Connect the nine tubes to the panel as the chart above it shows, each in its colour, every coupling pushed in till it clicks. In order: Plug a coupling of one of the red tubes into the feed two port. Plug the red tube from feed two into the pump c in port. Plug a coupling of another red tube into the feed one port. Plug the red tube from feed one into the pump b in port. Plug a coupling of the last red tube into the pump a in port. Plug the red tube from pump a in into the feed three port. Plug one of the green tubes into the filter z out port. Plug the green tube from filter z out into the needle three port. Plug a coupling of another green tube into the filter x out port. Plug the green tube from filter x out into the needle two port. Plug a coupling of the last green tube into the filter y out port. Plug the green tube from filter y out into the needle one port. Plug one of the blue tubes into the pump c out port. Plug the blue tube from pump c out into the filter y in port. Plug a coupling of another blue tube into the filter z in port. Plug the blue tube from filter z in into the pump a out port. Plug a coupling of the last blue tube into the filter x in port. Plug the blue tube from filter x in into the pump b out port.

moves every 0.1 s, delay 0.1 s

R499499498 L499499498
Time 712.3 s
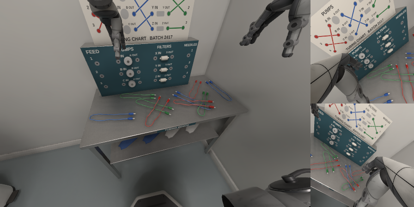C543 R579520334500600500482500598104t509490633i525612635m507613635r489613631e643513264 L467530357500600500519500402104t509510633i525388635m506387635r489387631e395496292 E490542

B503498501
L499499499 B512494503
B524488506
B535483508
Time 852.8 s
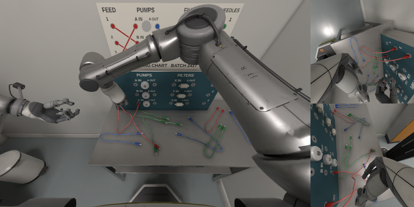C547 R454600349476581553561555444017t516528622i517574623m507547580r489543571e529518325 L412587326595500531500400500017t516472622i517426623m507453580r489456571e365608239 E500546

R531522464486531492500e503514505
R530525466485531492500e505519507
R531527469485531493500e510521509
R531530472486531493500e514524510
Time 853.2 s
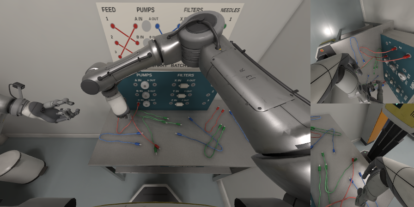C547 R466609336502590543538539416017t516528622i517574623m507547580r489543571e531522327 L412587326595500531500400500017t516472622i517426623m507453580r489456571e365608238 E500546

R531533476486531493500e517526510
R531535478486531493500
R532540483486531493500
R532544488486531493500e527539509
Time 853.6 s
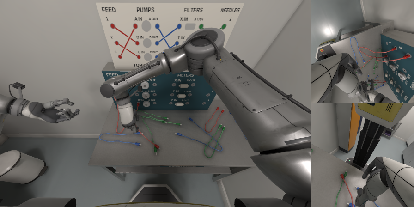C547 R479623325526595518500519402017t516528622i517574623m507547580r489543571e539532331 L412587326595500531500400500017t516472622i517426623m507453580r489456571e365608238 E500546

R531550496487529493500e524545507
R528553500489527494500e524547504
R523553502491521496500e516549501
R516547502494514497500e508543498
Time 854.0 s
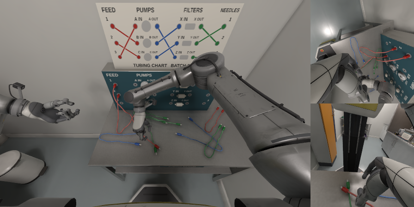C547 R492643321537592487460503409017t516528622i517574623m507547580r489543571e550549334 L412587326595500531500400500017t516472622i517426623m507453580r489456571e364608238 E500546

R509534501497507498500e502530496
R504521499e498519497
R501509499e498508498
R500503498501500501500e497504500
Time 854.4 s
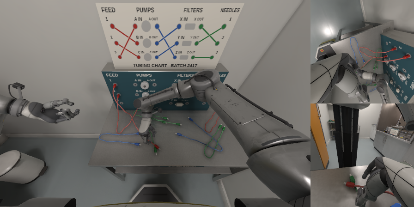C547 R496659322538590476448499415017t516528622i517574623m507547580r489543571e552563333 L412587326595500531500400500017t516472622i517426623m507453580r489456571e364608238 E500546

hold
hold
hold
hold
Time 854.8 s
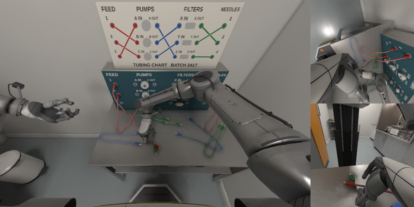C547 R496659321537590477448500415017t516528622i517574623m507547580r489543571e552562333 L412586326595500531500400500017t516472622i517426623m507453580r489456571e364608238 E500546

R508501497500497500500
R515503494500493500500
R522507491500490500500
R524510489500489500500
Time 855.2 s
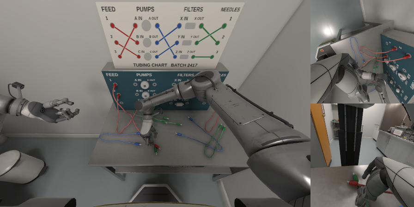C547 R500660320538590479453499412017t516528622i517574623m507547580r489543571e553563333 L412586326595500531500400500017t516472622i517426623m507453580r489456571e364608238 E500546

R517513492500492500500e498506499
R509515497500496500500e494509498
R505513503e497511497
R506509506
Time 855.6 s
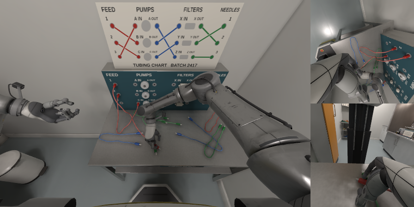C547 R506666318540590483462499407017t516528622i517574623m507547580r489543571e554565333 L412587326595500531500400500017t516472622i517426623m507453580r489456571e364608238 E500546

R507506508
R507506508
R505505506
R503504503i500499501
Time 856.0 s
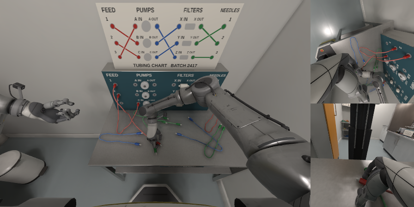C547 R508670322540590483462499408017t516528622i517574623m507547580r489543571e555569332 L412587326595500531500400500017t516472622i517426623m507453580r489456571e364608238 E500546

hold
hold
hold
R499500499t500502500i500498499
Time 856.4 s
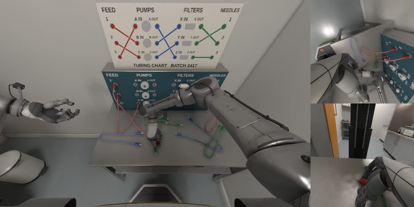C547 R509671323540590483462499407016t516528622i517574624m507547580r489543571e555570332 L412587326595500531500400500017t516472622i517426623m507453580r489456571e364608238 E500546

R497500498t501505500i501494500
R495499497
R496499497t501505500i501495500
R498499498t501505500i501494500
